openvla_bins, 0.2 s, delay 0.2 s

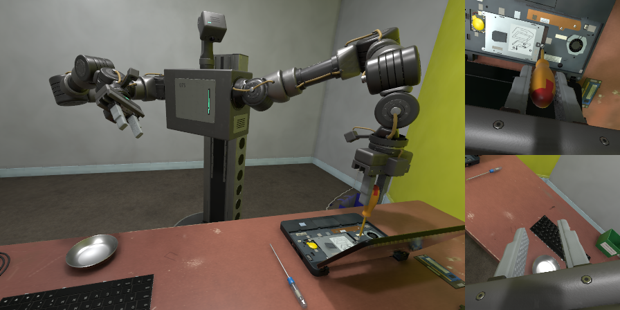R -248 -64 519, 52 68 -52, -40 -34 -85, 36. L 330 104 507, -5 95 32, 97 -3 23, 27. Camera 389, 5 -95 -32

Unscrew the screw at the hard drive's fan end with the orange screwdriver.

128 128 128 128 128 128 85 128 130 130 128 128 128 0
